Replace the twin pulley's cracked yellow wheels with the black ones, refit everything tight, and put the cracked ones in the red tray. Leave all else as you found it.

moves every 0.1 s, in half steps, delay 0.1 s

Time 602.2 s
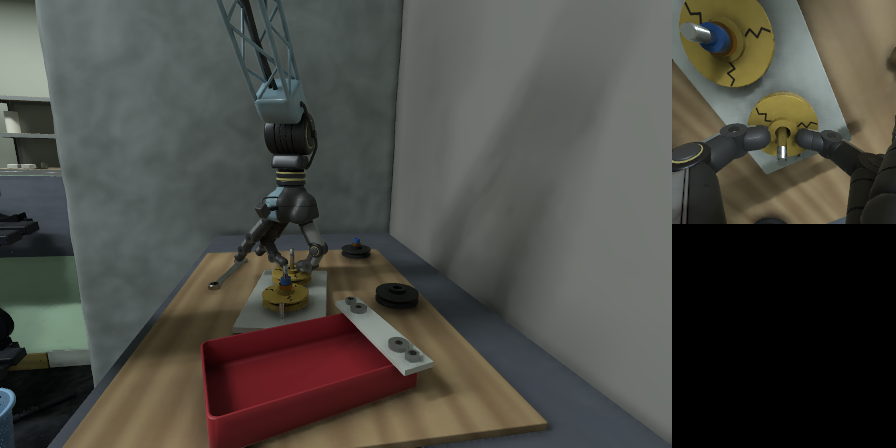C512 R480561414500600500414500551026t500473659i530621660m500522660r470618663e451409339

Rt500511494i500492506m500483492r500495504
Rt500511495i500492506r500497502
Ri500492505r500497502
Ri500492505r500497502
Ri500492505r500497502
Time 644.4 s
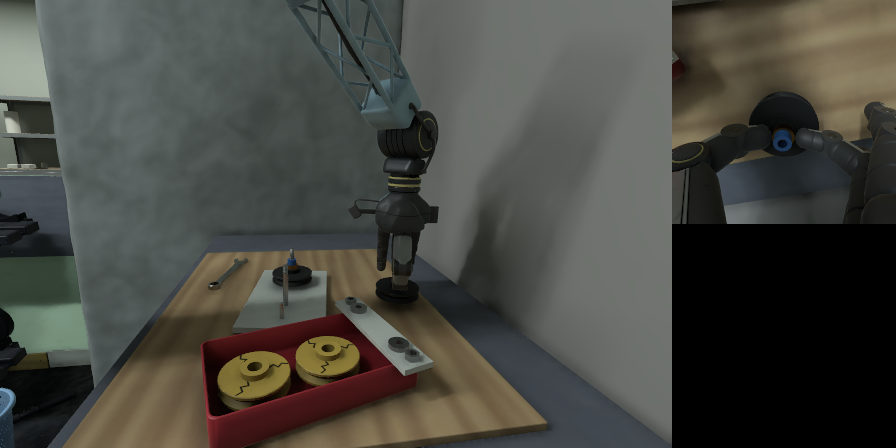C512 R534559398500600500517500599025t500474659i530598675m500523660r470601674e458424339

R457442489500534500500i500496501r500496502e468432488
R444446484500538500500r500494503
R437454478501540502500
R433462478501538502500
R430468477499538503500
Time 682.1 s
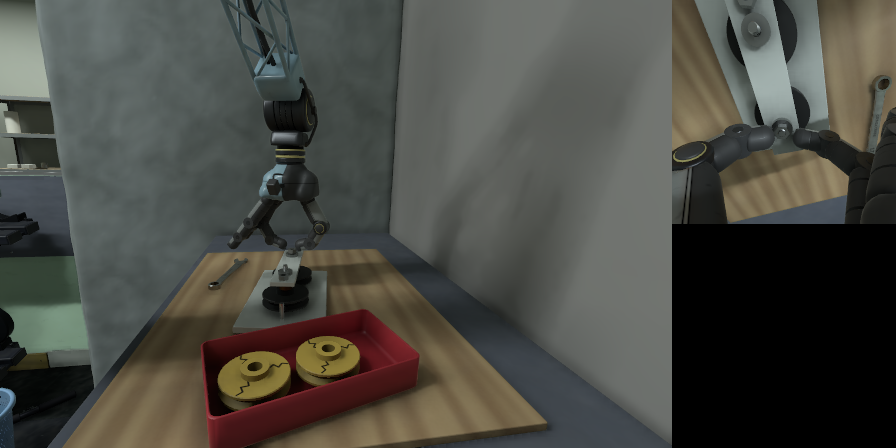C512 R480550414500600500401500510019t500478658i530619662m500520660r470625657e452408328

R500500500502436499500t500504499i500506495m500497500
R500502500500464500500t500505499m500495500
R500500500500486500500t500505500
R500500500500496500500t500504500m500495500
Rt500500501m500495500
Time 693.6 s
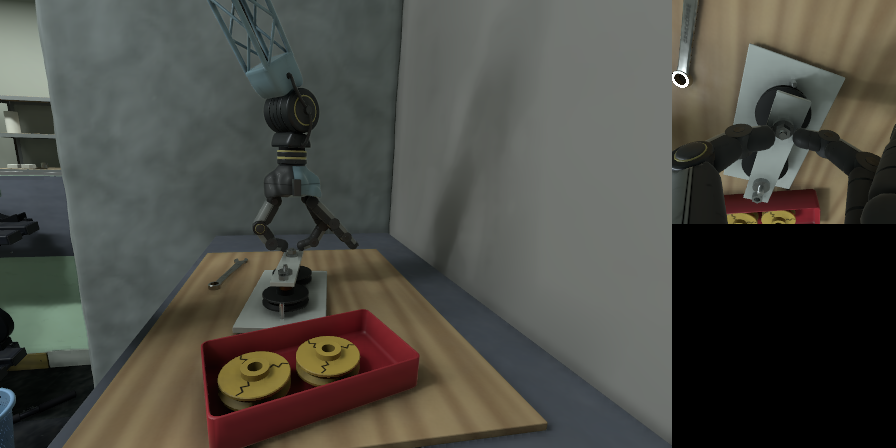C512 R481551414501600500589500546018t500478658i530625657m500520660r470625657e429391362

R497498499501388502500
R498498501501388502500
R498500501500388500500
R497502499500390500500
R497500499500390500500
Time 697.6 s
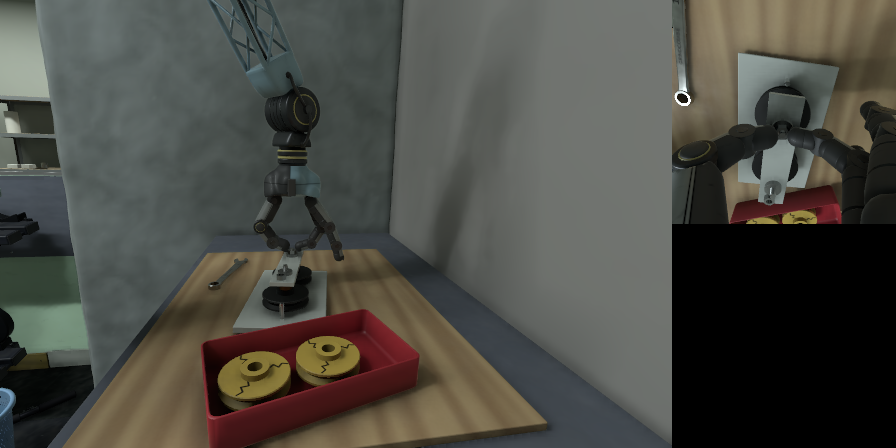C512 R481550414500600501600500506009t500481660i530595676m500514662r470595676e426390366

hold
hold
R497502499498498501500t500516490m500475483
R497502499498494501500t500506497m500491495
R497502499500490500500t500499500m500500501
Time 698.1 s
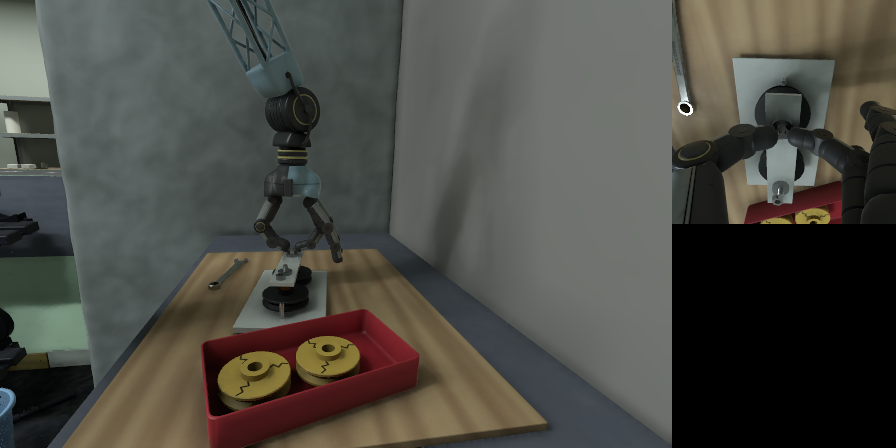C512 R481550414500600500600500500009t500481660i530595676m500514662r470595676e426390368

R497502499500488500500m500501500
R499502498500488500500t500498500m500501500
R500502500500490500500m500501500
Rt500496500i500502499m500504500r500502499
Rt500494499i500511494m500508499r500511495
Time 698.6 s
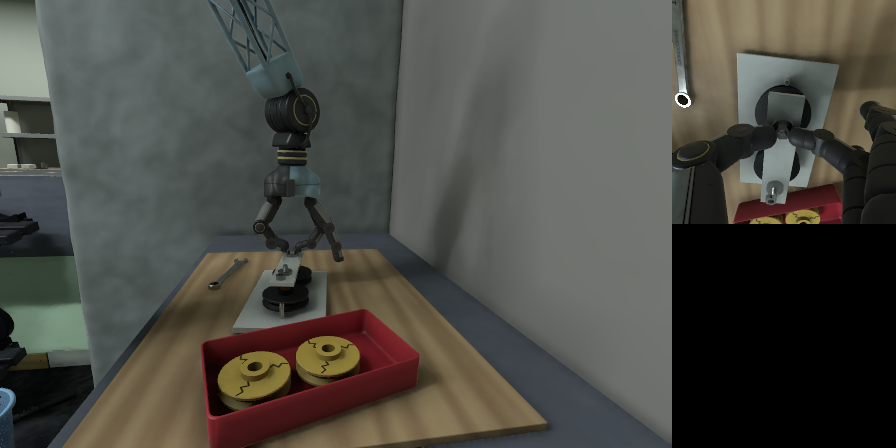C512 R481551414500600500600500508013t500479659i530595676m500516662r470595676e426391367

Rt500496499i500517491r500516491
Rt500499499i500516490m500503499r500520488
Rt500501499i500516489m500500499r500518488
R500494496500498500500t500502499i500513490m500498499r500513490
R500486487500496500500i500510492r500507494
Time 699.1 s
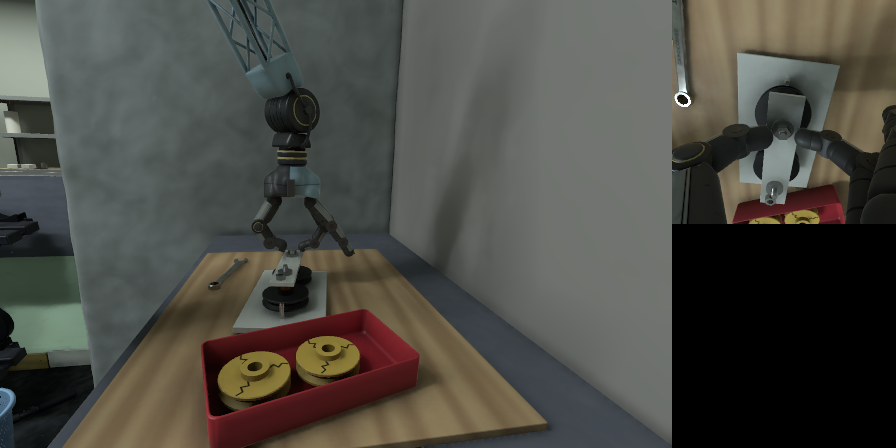C512 R481551414500600500600500508022t500476658i530617663m500521661r470619662e426391367

R500480467500494500500r500504497
R502482442500490500500r500503498
R503486420500488500500
R503494402500484500500i500501499
R502498400500484500500
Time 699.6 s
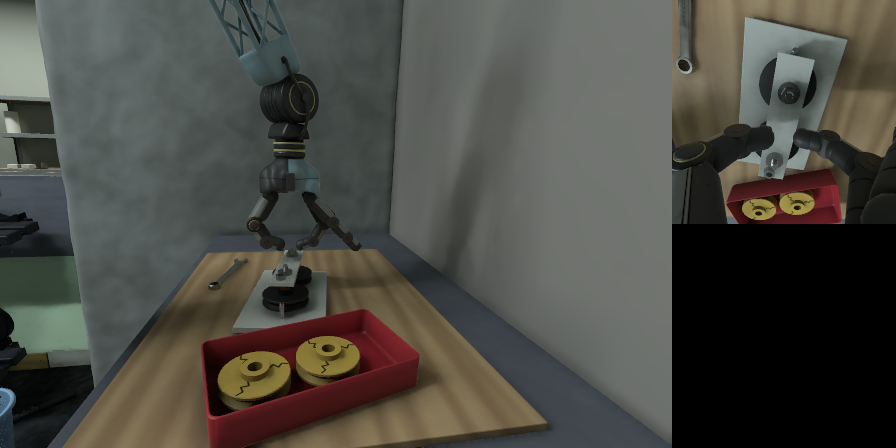C512 R481547399501600500599499517019t500477658i530624657m500520660r470625657e425385356

R503502406500486500500
R502504424501490502500
R501504445498492501500
R500502467498494501500
hold
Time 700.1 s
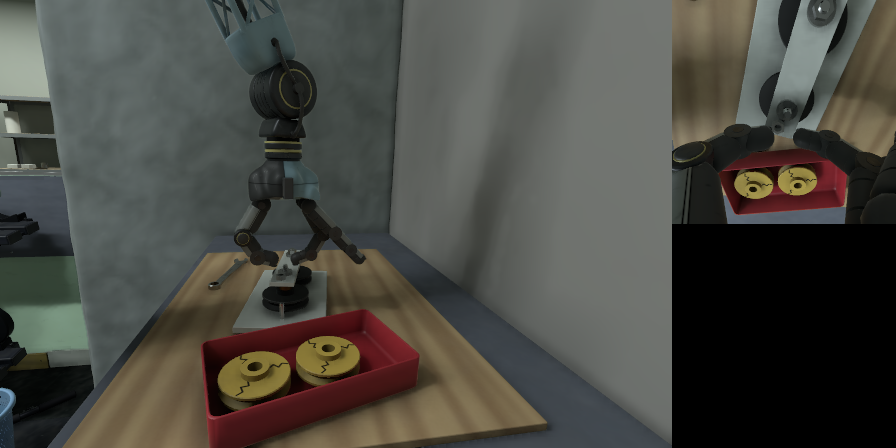C512 R481547382500600500596500526019t500477658i530625657m500520660r470625657e426382346

hold
hold
R496508502500504500500
R492516502500506500500
R494522501
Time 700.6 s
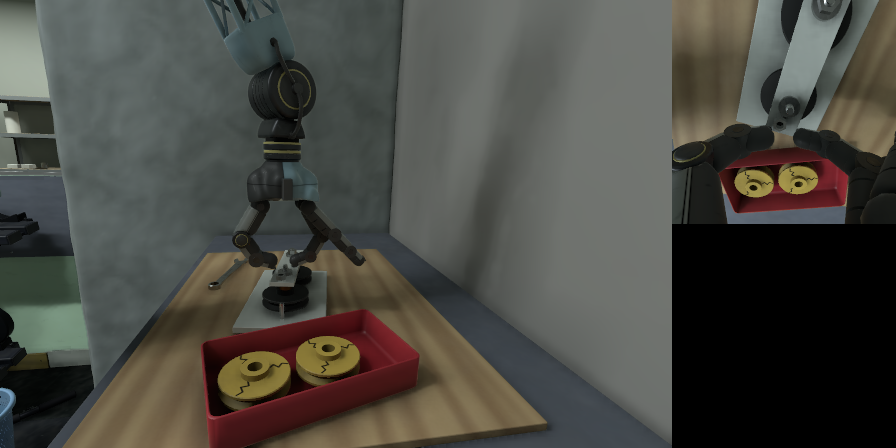C512 R480549381500600500597500525019t500477658i530625657m500520660r470625657e427383346

R497520499500502500500
R499514498
hold
hold
Rt500501500m500498500
R500500500t500505500m500495500
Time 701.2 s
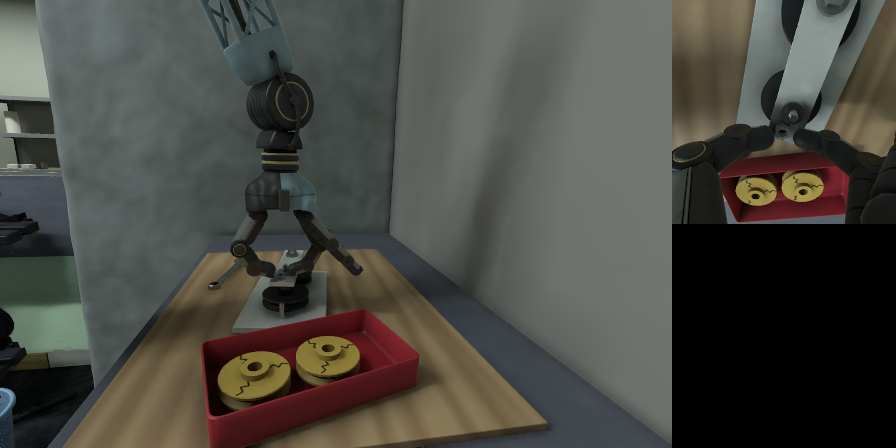C512 R480552381500600500597500524019t500477658i530625657m500520660r470625657e428385347

Rm500495500
Rm500495500
Rt500504500m500495500
Rm500495500
Rt500499499m500499499
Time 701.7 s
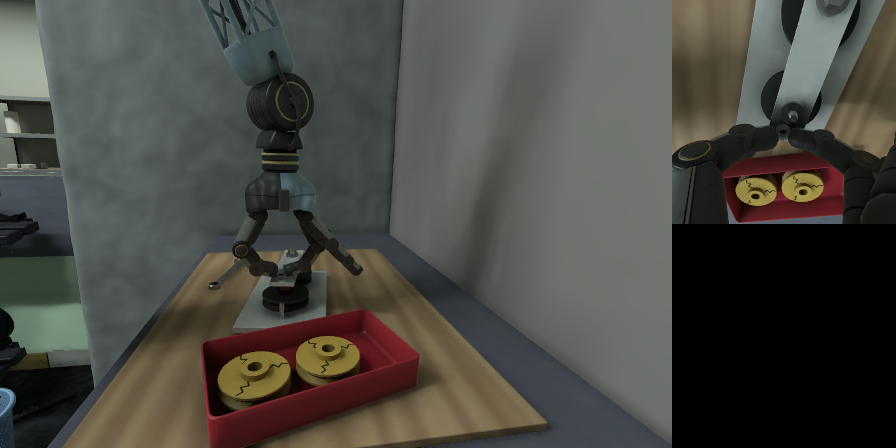C512 R480552381500600500597500524008t500482658i530625657m500514661r470625657e428385347

R500500500t500501498i500498502m500495497r500498501
Rt500503497i500493506m500492495r500495505
Rt500505497i500493506m500491495r500493506
Ri500492506r500492506
Rt500507497i500492506m500490495r500492506
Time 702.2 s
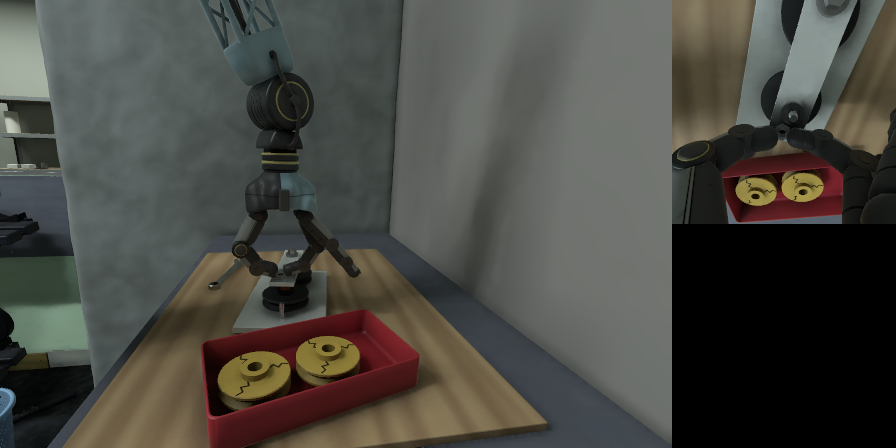C512 R480552382500600500597500524008t500481658i530618663m500513660r470618663e428385347

Ri500492506r500492506
Ri500492505r500492505
Ri500492505r500492505
Ri500492505r500492505
R500496500i500492505r500492505
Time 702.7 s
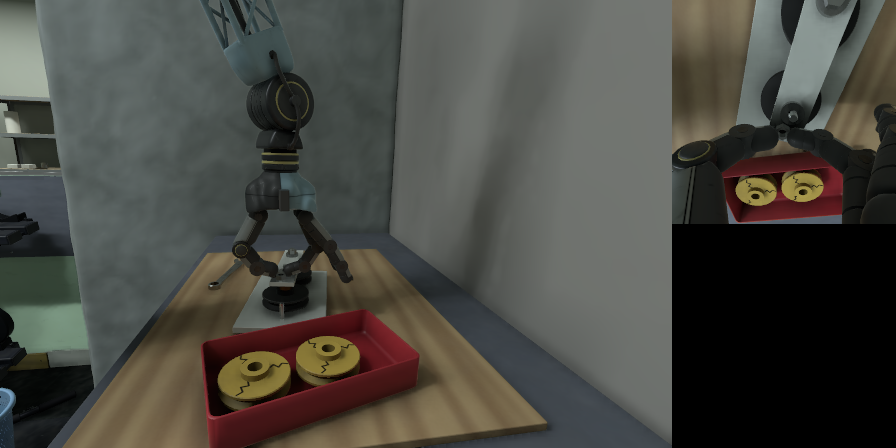C512 R480552382500600500597500524008t500482658i530607670m500513660r470607670e428385347

R500490500i500492504r500493504
R500484500500498500500
R500478500500494500500
R500476500500484500500i500496501r500498501
R500474500500474500500
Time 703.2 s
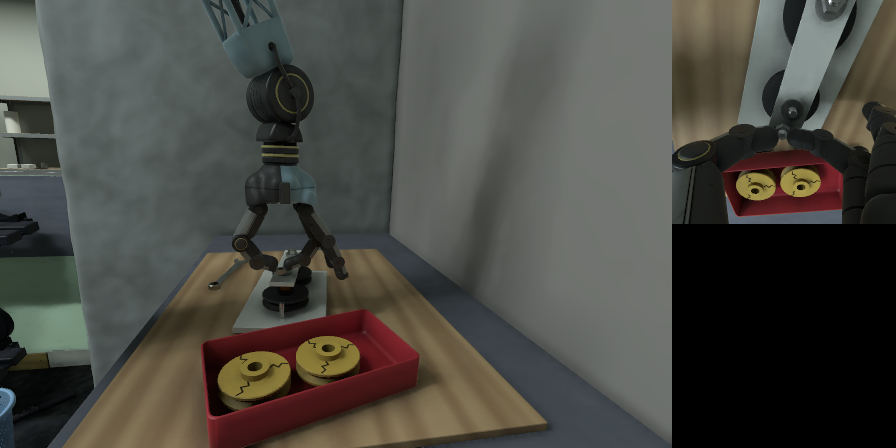C512 R480548382500600500596500528008t500482658i530596675m500513660r470599675e426382346

R501476502500466500500
R504476505500462500500
R507482510500460500500e505500473
R509492516500460500500e514508478
R511504519500460500500e521514488
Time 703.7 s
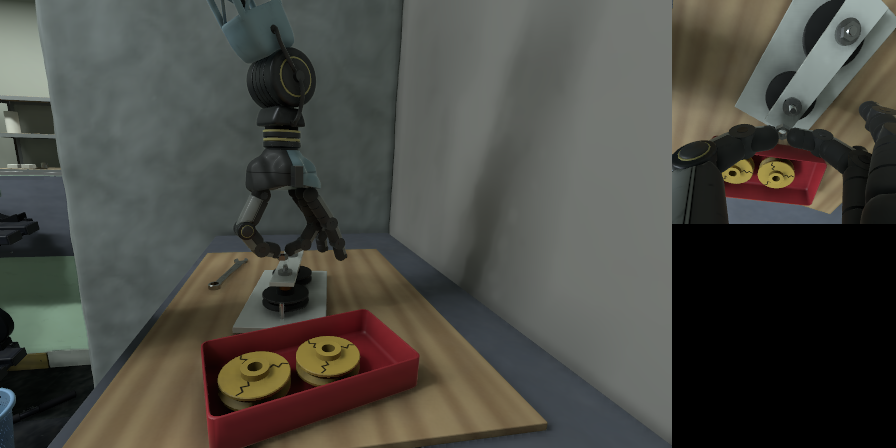C512 R481543383500600500582500558008t500482658i530594676m500513660r470598675e426381340

R512512516501462502500e522518494
R506514513501470502500e518516496
R505510506500478500500e514512496
R503504503501488497500
R501504502
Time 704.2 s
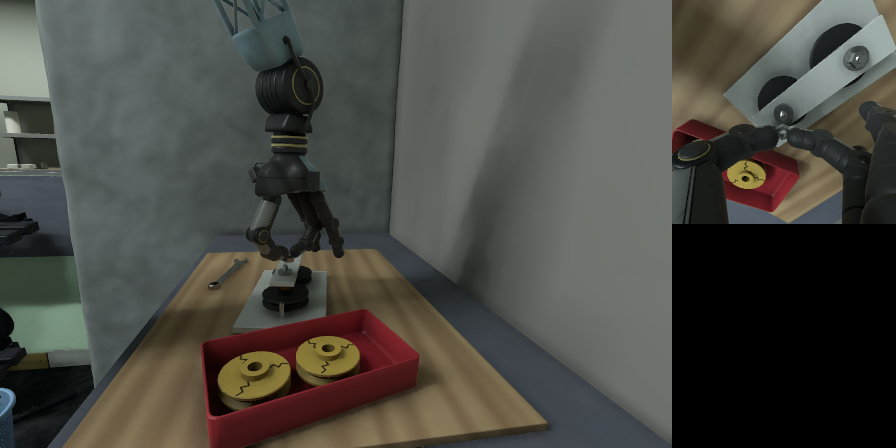C512 R483545386500600500566500575008t500482658i530594676m500513660r470598675e430384339

R500502500500498500500
hold
R500500500500500500500
hold
hold
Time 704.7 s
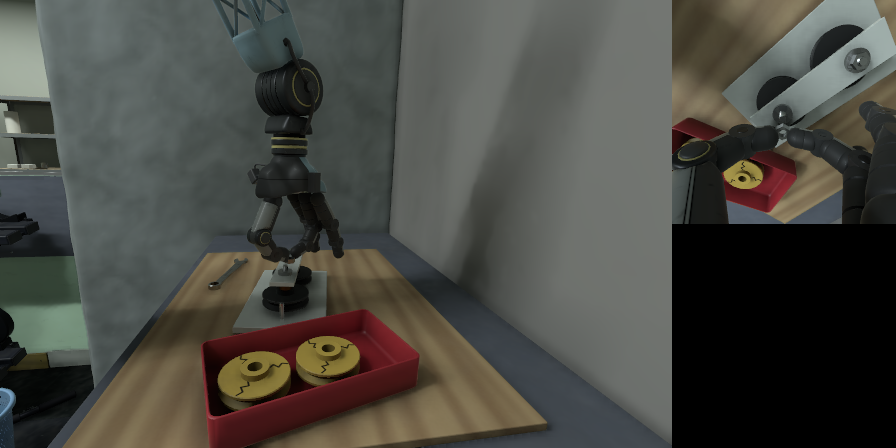C512 R483546386500600500565500576008t500482658i530594676m500513660r470598675e431385339

R495500503t500507496i500501500m500488493r500499500
R490502507t500508495m500486492
R488506508r500499500
R490508507t500509495r500498501
R495508504
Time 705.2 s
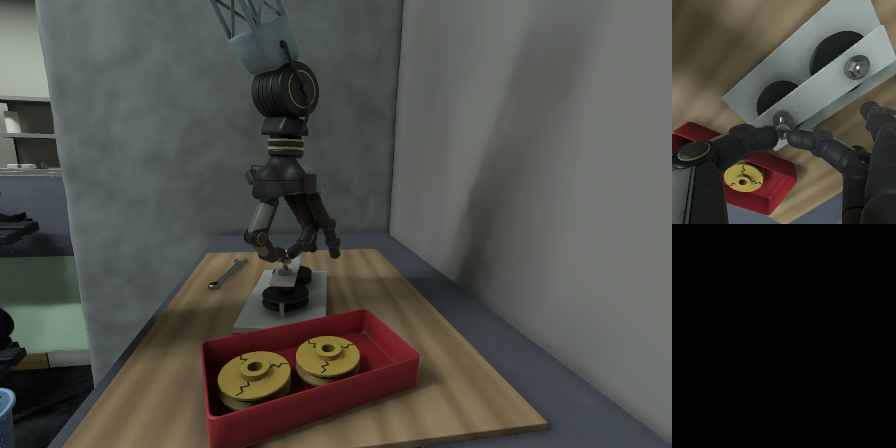C512 R481547388500600500565500576008t500482658i530595676m500513660r470596676e430385340

hold
R500504500
R500504500
R500506500
R500506500
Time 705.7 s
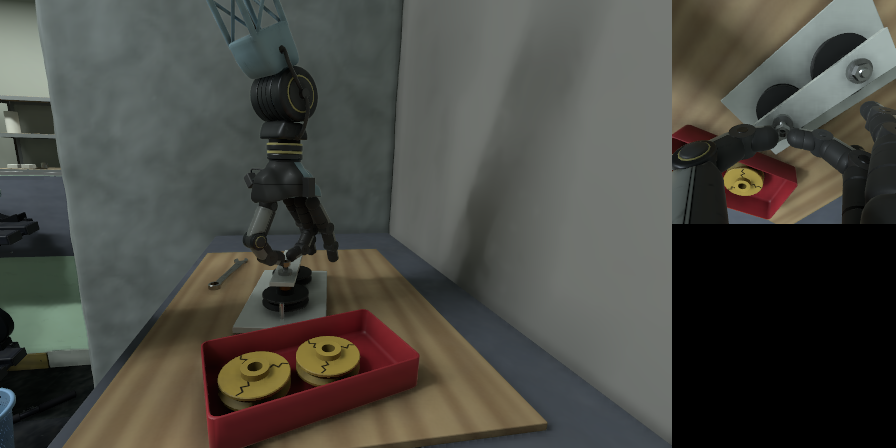C512 R481548388500600500565500576008t500482658i530595676m500513660r470595677e431385341

R500508500
R500508500
R500506500
hold
hold
R500502500500526500500
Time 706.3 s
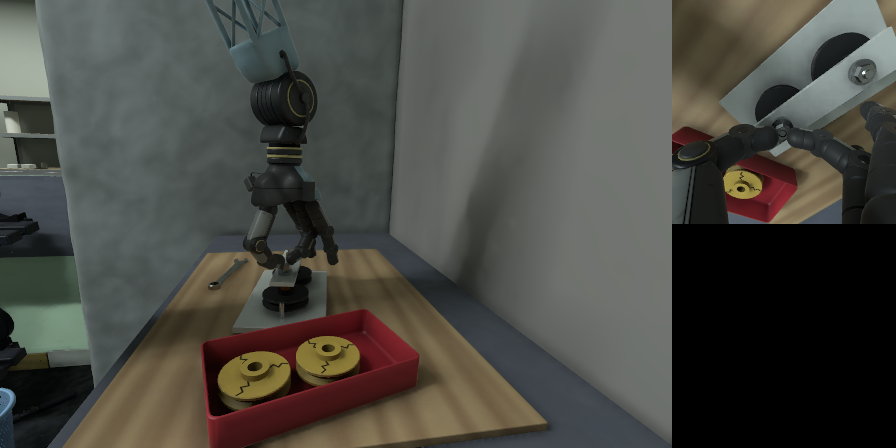C512 R481550388500600500565500576008t500482658i530595676m500513661r470595677e432386342

R500502500500554500500
R502502499500586500500
R501502497500606500500
R501502497500618500500
R501502497500622500500
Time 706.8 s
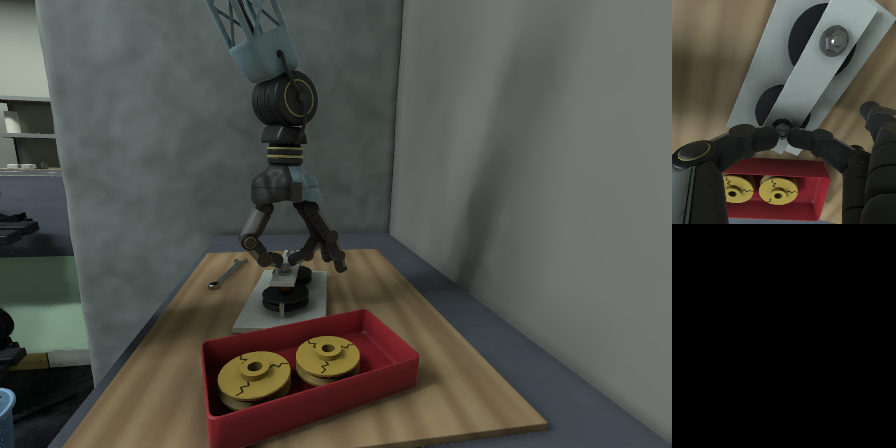C512 R481550388500600500597500524008t500482658i530595676m500513661r470595677e427384351

R501502497500622500500
R499502498500620500500
R499502498500620500500
R499502498498620501500
R499502498498620501500e475506551
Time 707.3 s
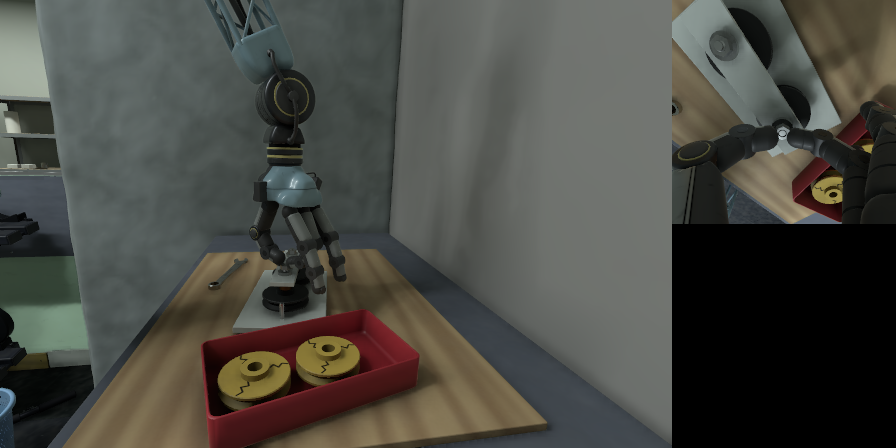C512 R481550387500600501569500427008t500482658i530595676m500513661r470595677e420384365

R499502498500620500500
R499502498500620500500
R499504498500620500500
R499504498498618501500
R500502500498614501500
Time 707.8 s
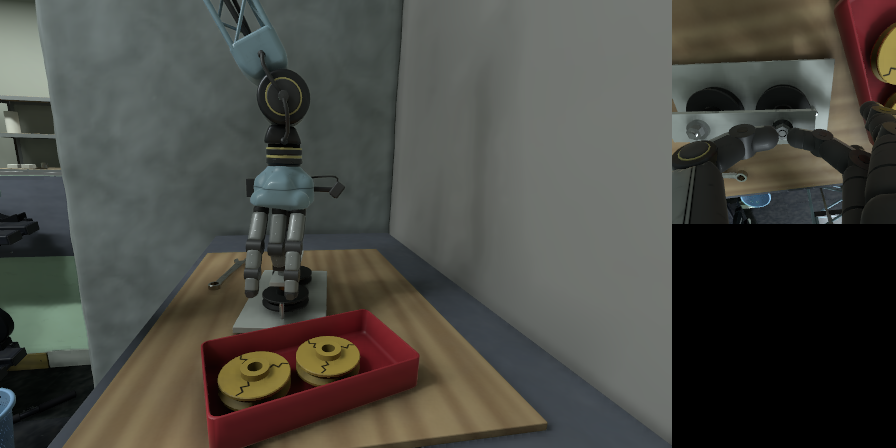C512 R480550387500600501472501404008t500482658i530595676m500513660r470595677e414386377

R500504500498612501500
R500504500500608500500t500507496m500488494
R500502500500578500500t500503499m500495498
R500502500500538500500t500499500m500499500
R500502500500510500500m500501500
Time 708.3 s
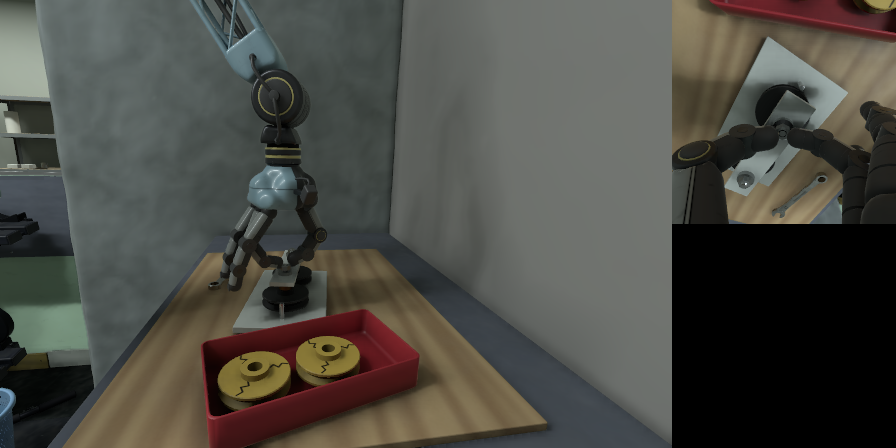C512 R480550387500600500410500457008t500482658i530595676m500514661r470595677e408389388

R499502498500502500500t500498500
R499502498t500498500m500502500
Rt500496500m500503500
Ri500513493m500505500r500514493
R500500500t500498500i500517491r500520488
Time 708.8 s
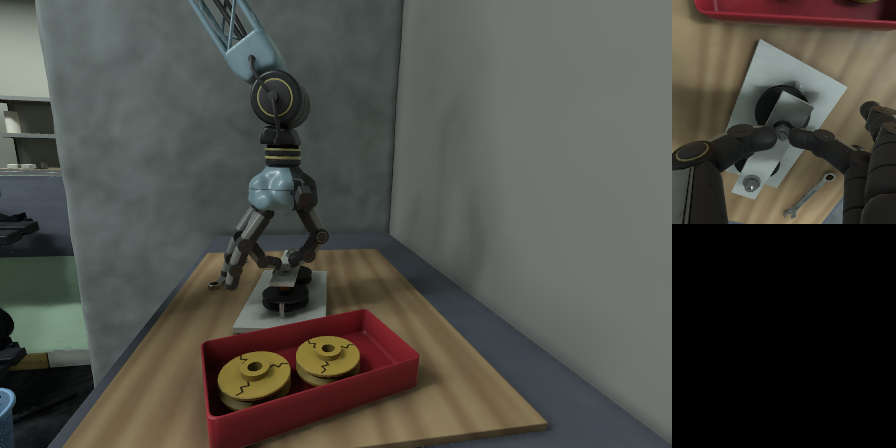C512 R480550387500600500409500459012t500480658i530595676m500515661r470595677e408390388

Ri500517490r500520487
R500500500500488500500i500515489r500516488
R500500500500464500500i500513490r500511491
R502500499500436500500m500500499r500507494
R502498499500410500500i500506496r500504497
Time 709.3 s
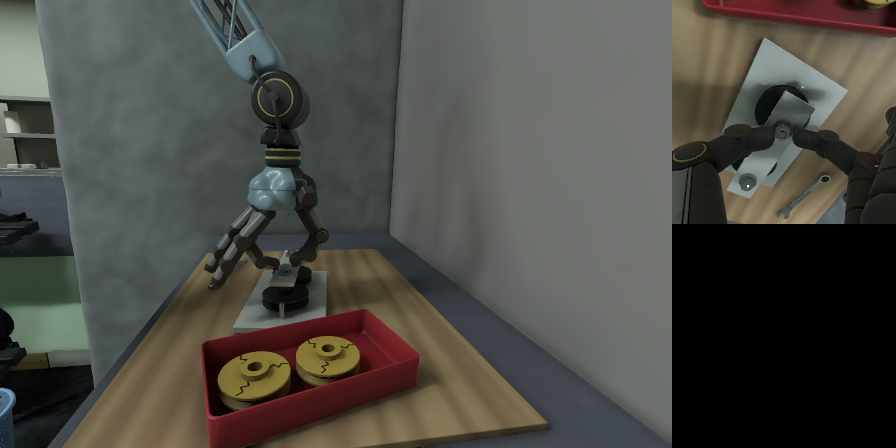C512 R480550387500600500417500445018t500478658i530620660m500519661r470621660e410389385

R502498499500394500500
R502498499500386500500i500501499r500501499
R502500499500386500500
R502500499500384500500e530488442
R500498500500382500500
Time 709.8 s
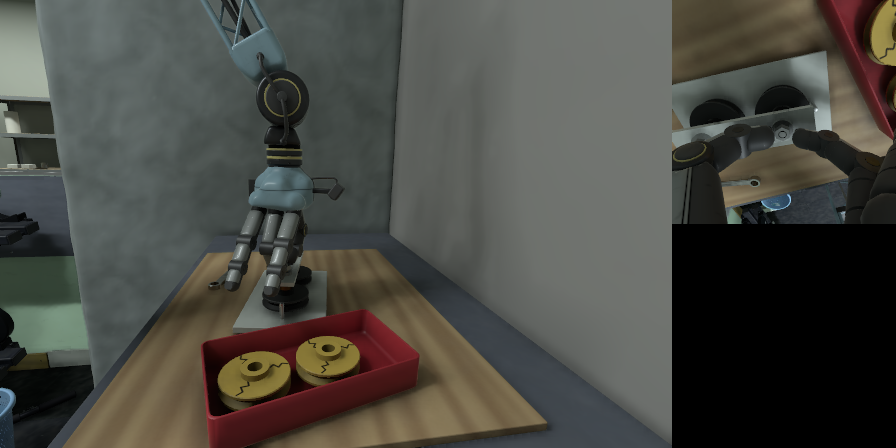C512 R481550387500600500485500401018t500478658i530624657m500519660r470624657e415386375

R503498501502382499500
R501500502502382499500
R501500502500382500500
R500500500500382500500
R500498500501382502500
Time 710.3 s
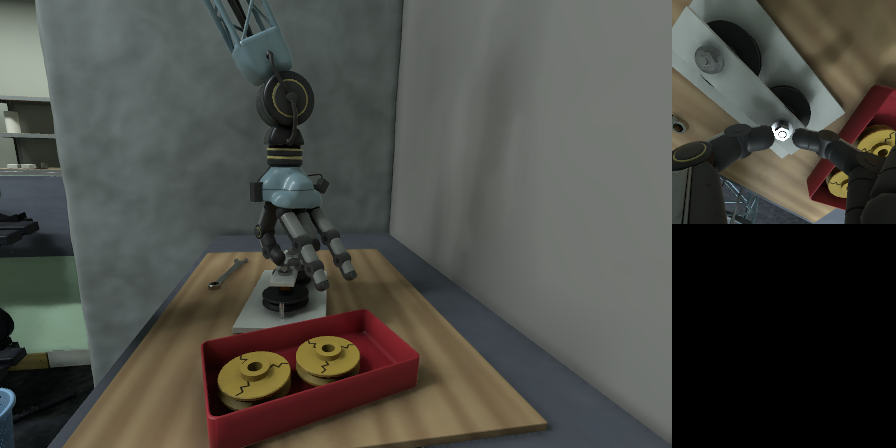C512 R481550388501600500584499445018t500478658i530624657m500519660r470624657e423384360

R500500500501382502500
R498500501500384500500
R498500501500400500500t500503500m500498500
R498500501500436500500t500505500m500495500
R500500500501472502500t500505500
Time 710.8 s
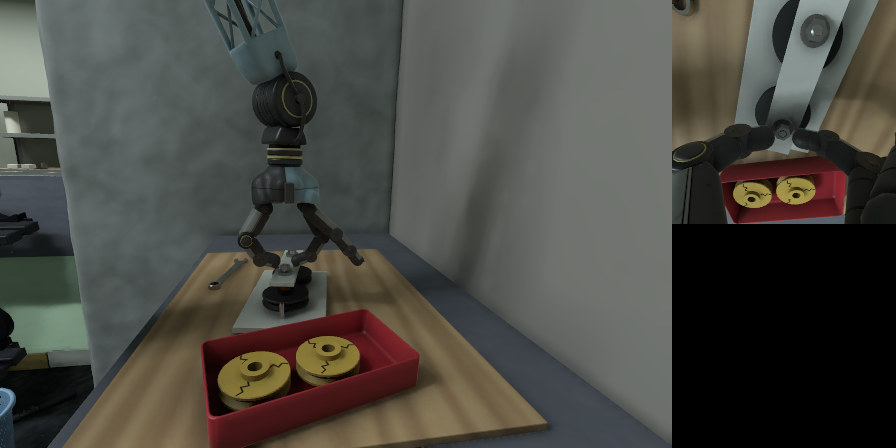C512 R481550388500600500593500537016t500479658i530624657m500518660r470624657e428385349

Rt500504500m500495500
Rt500504500m500495500
Rt500499499m500495500
Rt500501498i500499501m500497498r500499501
Rt500505497i500494505m500492495r500495504
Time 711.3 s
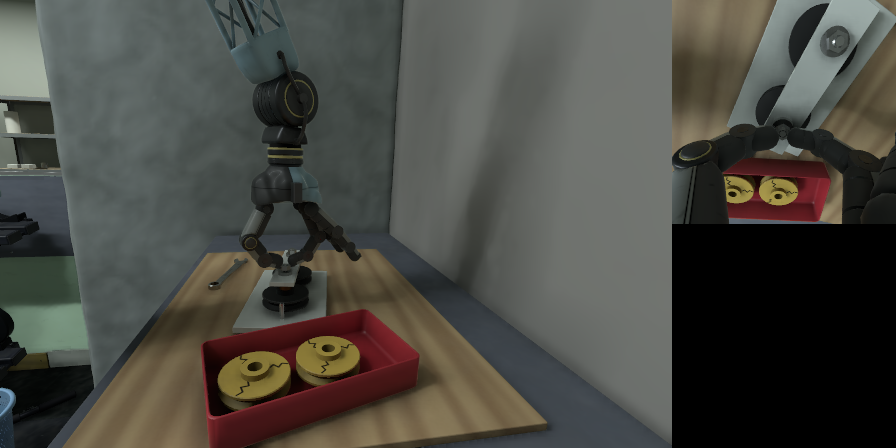C512 R481550388500600500590500543008t500481658i530624657m500513661r470624657e429385348

R499500498500518500500t500508495i500493506m500488492r500493506
R499500498500544500500i500492506r500492506
R501500497500576500500t500509495i500492506m500486492r500492506e485494529
R501500497500600500500i500492506r500492506
R499500498499616498500i500492505r500492505
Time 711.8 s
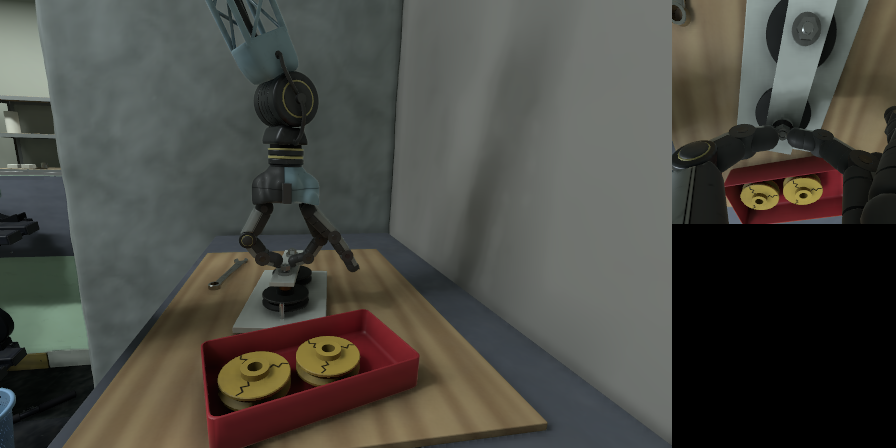C512 R481550388499600500600501498008t500482658i530613666m500514660r470614665e426385353

R499500498499620498500i500492505r500492505
R499500498500620500500i500492505r500492505
R499500498500618500500i500492505r500492505e475502547
R499500498498618501500i500492504r500492504
R499500498498618501500i500493503r500492504
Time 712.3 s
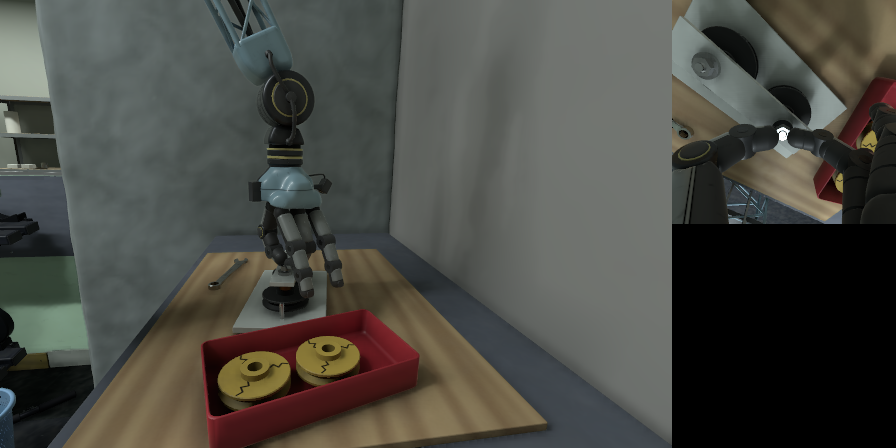C512 R481550387500600500548500412008t500482658i530601674m500514660r470601673e420384366

R497500499500620500500i500495502r500493503
R497500499500618500500i500496502
R497500499498616501500
R497500499498614501500
R498500501498614501500
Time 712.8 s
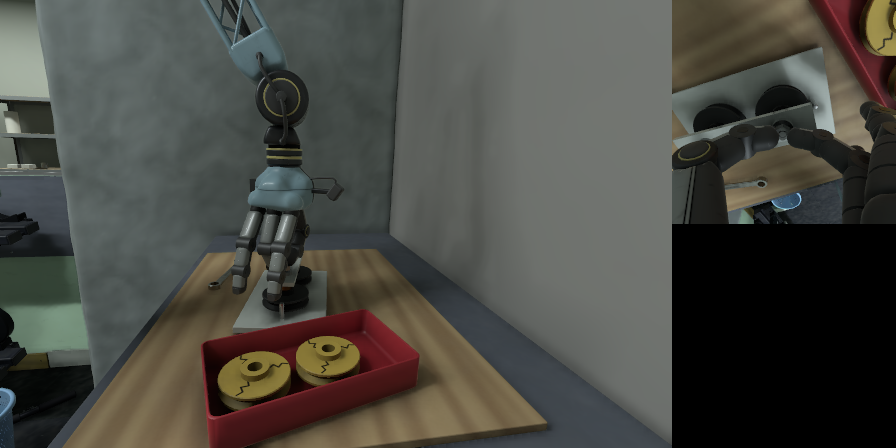C512 R480550387500600500450500414008t500482658i530595676m500514661r470595676e412387380

R498500501500612500500t500508496
R498500501500586500500t500504498m500493496
R498500501500548500500t500499500m500499500
R498500501500516500500m500501500
Rt500499500
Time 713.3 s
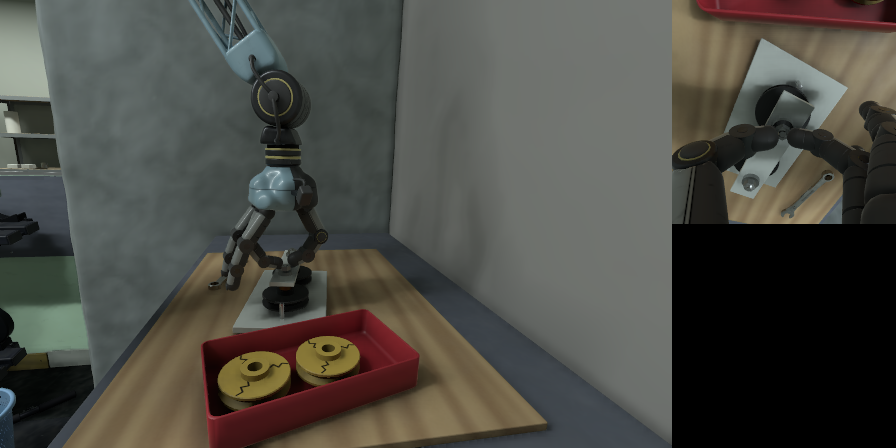C512 R480550387500600501409500459009t500482658i530594676m500514661r470595676e408390388

R500500500498500501500t500498500m500502500
Rt500498500i500502499m500503500r500502499
Rt500496500i500512494m500506500r500511495
Rt500498500i500519489m500504500r500516491
Ri500520488r500520488
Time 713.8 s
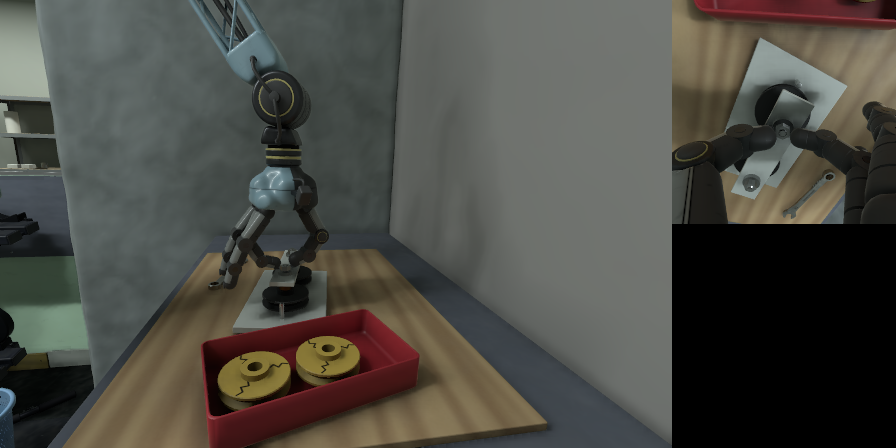C512 R480550388500600500409500459017t500478658i530604671m500519661r470604671e408390389

R499498498500494500500i500517488r500518488
R499498498500472500500i500512491r500513490
R501500497502444499500i500508494r500508494
R502500499502416499500
R502500499500398500500r500502498
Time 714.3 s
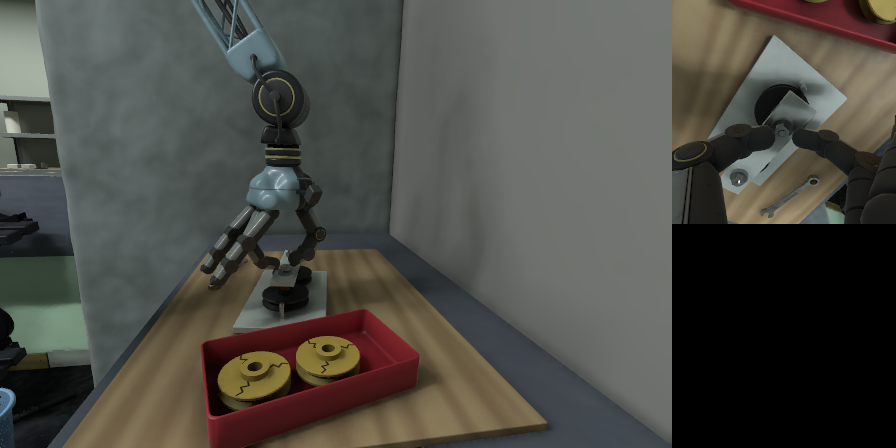C512 R480550387500600500428500430018t500478658i530624658m500519661r470624657e410388384

R503498501500388500500i500500499e529484445
R503500501500386500500i500502498r500501499
R504500498502384499500i500503497r500503497
R500500500500382500500i500505496r500503497
R501498502500382500500r500504496
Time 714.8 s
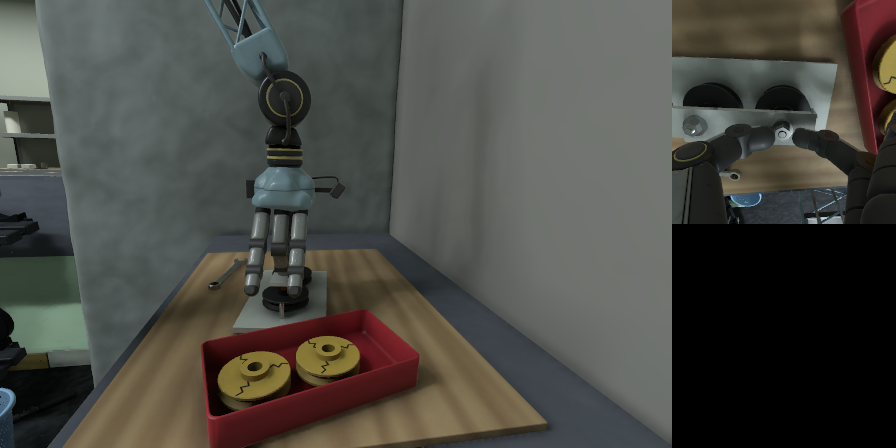C512 R481550387500600500520500402018t500478658i530623659m500519661r470621660e417385371

R501500502500382500500i500502498r500503497
R500500500501382502500r500503497
R500500500501382502500
R501500502502382499500r500503497
R501500502502382499500r500503497e530502440
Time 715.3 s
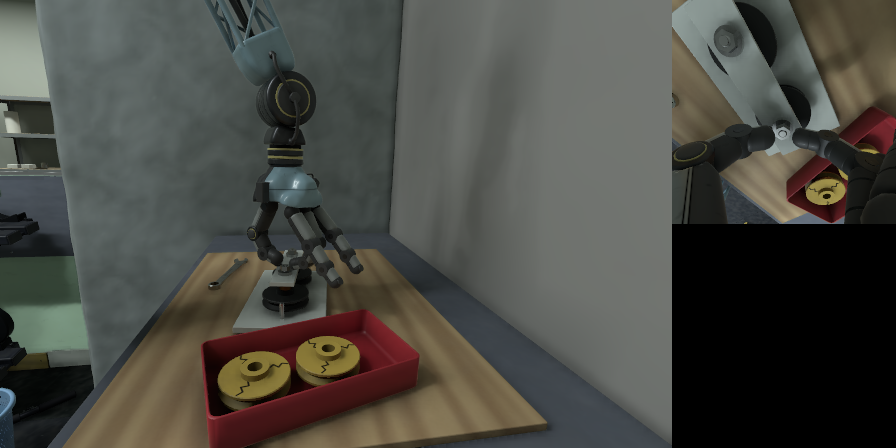C512 R481550388500600500595500468018t500478658i530625657m500519661r470619662e424384358

R498500501500384500500r500503497
R500500500500392500500t500502500m500498500r500507494
R498500501501424502500t500505500m500494500
R499500498501462502500t500505500
Rt500505500m500494499r500503497
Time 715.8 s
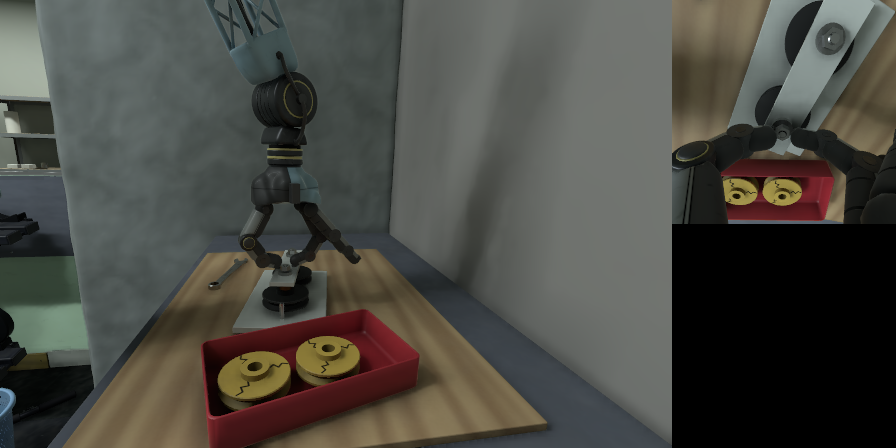C512 R481550388500600500590500543010t500482658i530625657m500515661r470624658e429385347

Rt500504500m500494499
Rt500500499m500497498
Rt500503496i500495504m500492495r500496504
R501500502500500500500t500506495i500493506m500487492r500493506
R498498501500512500500t500508495i500493506m500487492r500493506
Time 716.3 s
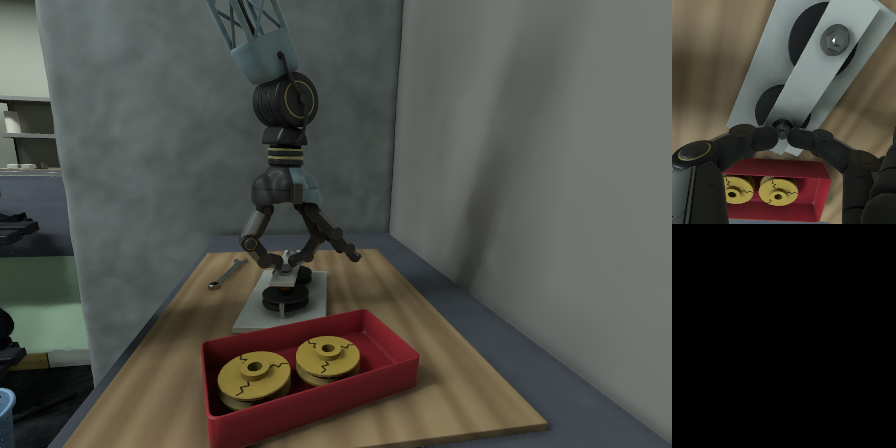C512 R481550388500600500590500543008t500482658i530621660m500513660r470621660e429386347

R498498501500536500500t500509495i500492506m500486492r500492506
R500498500500566500500i500492506r500492506
R500498500500594500500i500492506r500492506
R500498500500612500500i500492505r500492505
R500498500500620500500i500492505r500492505
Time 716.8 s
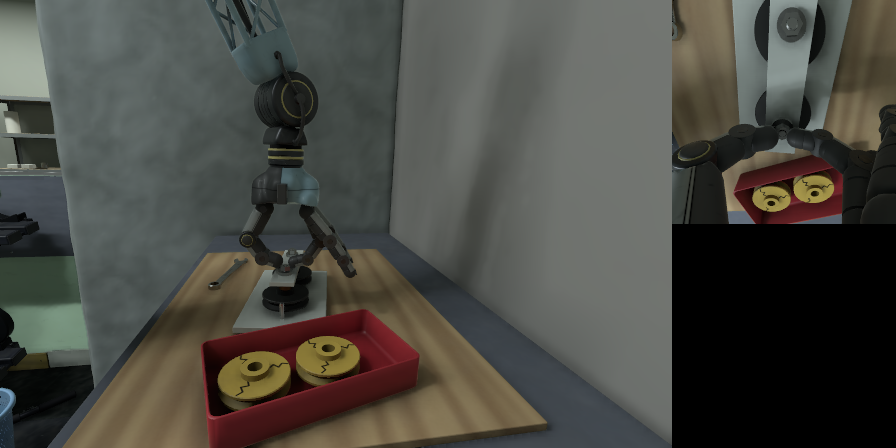C512 R481550388500600501599501484008t500482658i530609669m500513660r470610669e425385355

R500498500498620501500i500493504r500493504
R500498500498620501500i500492504r500493504
R500498500497620499500e472500553
R500498500499622498500i500494503r500495502
R500498500500622500500i500495502m500486492r500496502
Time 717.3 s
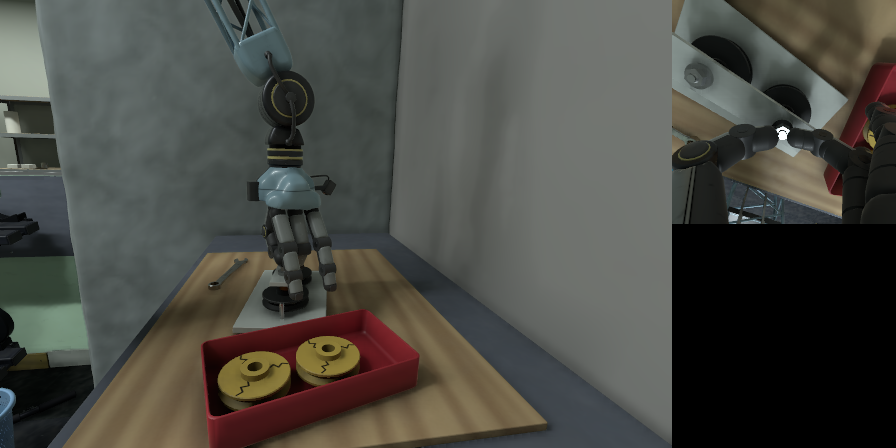C512 R481550387500600500545500411008t500482658i530599674m500513661r470601674e420385365

R500498500500620500500
R500498500498618501500i500497501r500496502
R500498500498618501500
R500498500500616500500
R500498500500614500500
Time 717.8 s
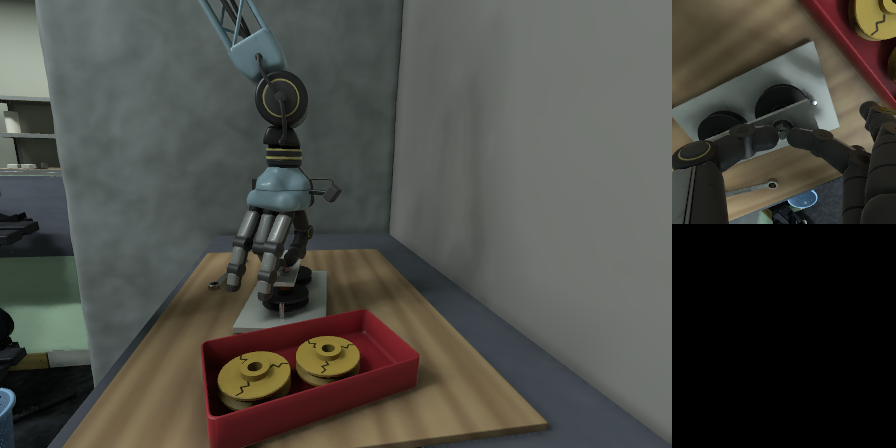C512 R480550387500600501439500421008t500482658i530595676m500513661r470595676e412387381

R500498500500598500500t500505497m500491496
R500498500498562501500t500501499m500498499r500501500
R499498498497526499500t500499500m500501500
hold
R499500498500500500500t500498500m500501500
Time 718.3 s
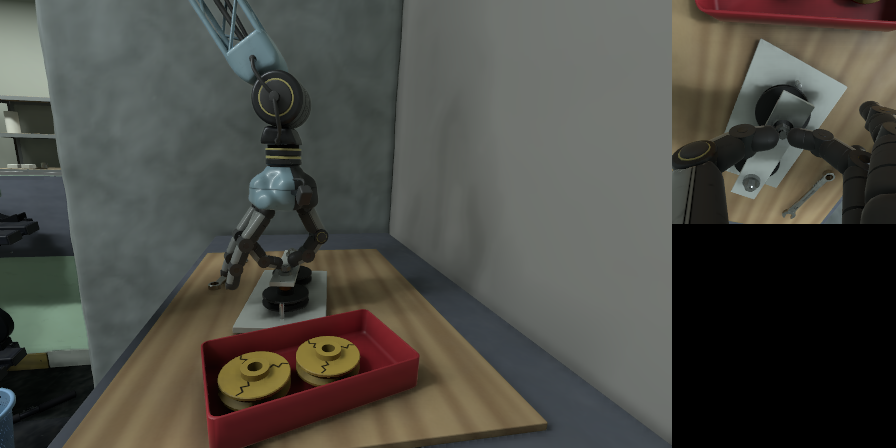C512 R480550387500600500409500459009t500482658i530594676m500514661r470596676e408390389

Rt500498500m500502500r500499500
Rt500495500i500506497m500506500r500505497
Rt500497500i500517491r500515492
Ri500520489r500517490
Ri500519488m500501499r500515490
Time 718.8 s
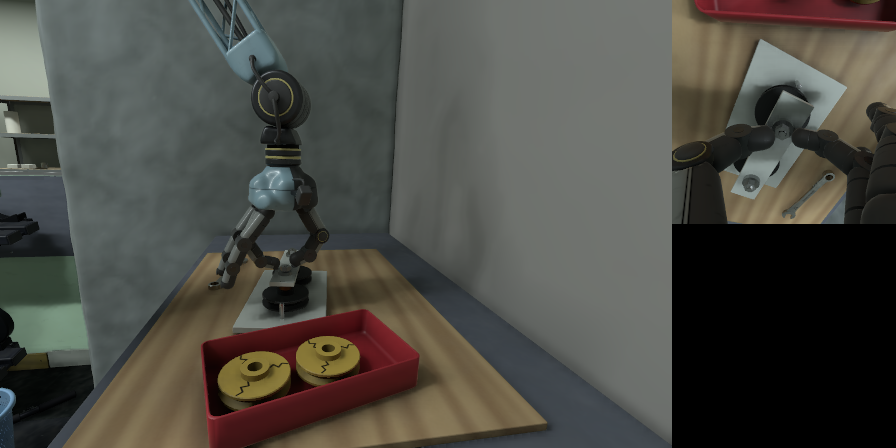C512 R480550387500600500409500458018t500478658i530609669m500520661r470610669e408390388

R500500500500494500500i500514490
R500500500500482500500i500509492r500508494
R502500499500450500500t500501500i500505495
R502500499500416500500i500502498r500507494
R502500499500392500500i500503497r500505496
